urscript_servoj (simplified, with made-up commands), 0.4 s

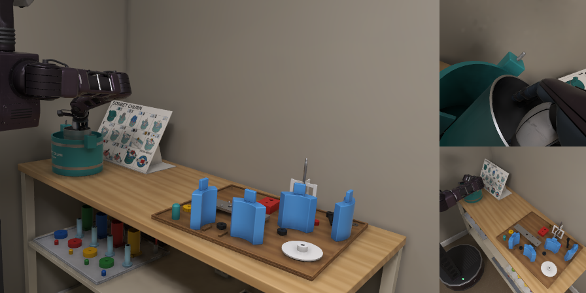R joints 87 -1 -110 84 47 -37 61, 488 218 150, 9 12 -99, 61 78 15, 77, tips 12 -2 105, 20 88 105, 6 87 106, -8 34 55, -18 33 50. Torso joints 739. Base. Camera -671 -1212 547, 83 51 -22, 54 -84 7
servoj([1.5149, -0.0216, -1.9229, 1.4716, 0.8185, -0.6457, 1.0616])
rq_move(11)
set_thumb([0.012, -0.002, 0.105])
set_index([0.020, 0.088, 0.105])
set_middle([0.006, 0.087, 0.106])
set_ring([-0.008, 0.034, 0.055])
set_little([-0.018, 0.033, 0.050])
set_torso([0.739])
set_base([0.000, 0.000, 0.0000])

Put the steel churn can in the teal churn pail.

servoj([1.4931, -0.0235, -1.9261, 1.4615, 0.7947, -0.6434, 1.0672])
rq_move(0)
set_thumb([0.015, -0.034, 0.090])
set_index([0.020, 0.089, 0.104])
set_middle([0.003, 0.117, 0.092])
set_little([-0.017, 0.033, 0.051])
set_base([0.000, 0.000, -0.0002])
